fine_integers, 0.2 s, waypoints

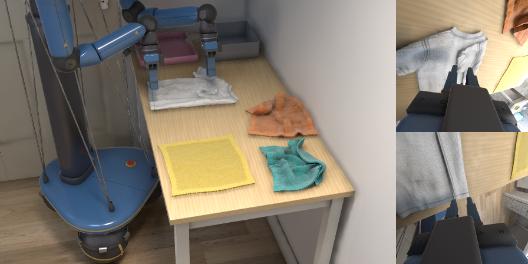R 324 -29 82, 20 -31 -93, 49 -79 37, 24. L 491 134 84, 20 -31 -93, 49 -79 37, 24. Base. Camera 1086 -1503 1093, -30 75 -60, 93 37 0
32446,-2875,8248,26665,7629,1553,2422,49124,13440,8434,26667,7590,1513,2369,0,0,0

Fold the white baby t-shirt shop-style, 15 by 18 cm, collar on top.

32506,-2785,8743,26969,7709,1437,2422,49161,13409,9020,27000,7690,1356,2369,-8,-16,2
